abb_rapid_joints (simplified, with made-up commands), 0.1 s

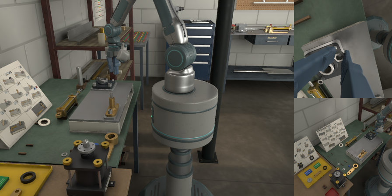R joints 26 19 125 0 37 -80, 408 -189 974, -1 0 -100, -81 59 1, 18. Torso joints 207. Base. Camera 69 1198 1441, 10 -91 -41, -99 -11 0
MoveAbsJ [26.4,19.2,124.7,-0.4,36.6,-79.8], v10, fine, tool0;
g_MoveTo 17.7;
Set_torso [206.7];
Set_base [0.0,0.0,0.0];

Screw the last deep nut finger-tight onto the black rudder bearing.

MoveAbsJ [25.0,21.5,126.2,0.5,32.9,-98.7], v200, fine, tool0;
g_MoveTo 0.0;
Set_base [0.0,0.1,0.0];
